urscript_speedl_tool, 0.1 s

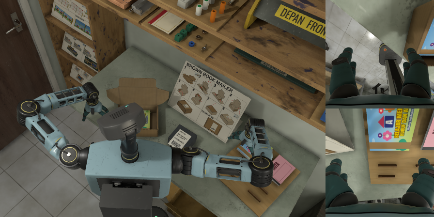R 475 1423 775, 0 100 2, 67 2 -74, 112, tips 19 -84 120, 19 85 120, -19 84 120, -19 -83 120. L -303 1421 943, 0 100 0, 100 0 1, 112, tips 19 66 131, 19 -67 132, -19 -66 131, -19 66 131. Base. Camera 1541, 3 82 58, 100 -4 0

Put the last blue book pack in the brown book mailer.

speedl(in_tool([0.249, 0.059, 0.031, -0.02, 0.50, 0.01]), a=5) # right
rq_move(0) # right
set_thumb([0.000, 0.000, 0.000]) # right
set_index([0.000, 0.000, 0.000]) # right
set_middle([0.000, 0.000, 0.000]) # right
set_ring([0.000, 0.000, 0.000]) # right
speedl(in_tool([0.000, 0.000, 0.000, 0.00, 0.00, 0.00]), a=5) # left
rq_move(0) # left
set_thumb([0.000, 0.000, 0.000]) # left
set_index([0.000, 0.000, 0.000]) # left
set_middle([0.000, 0.000, 0.000]) # left
set_ring([0.000, 0.000, 0.000]) # left
set_base([0.000, 0.000, 0.00])
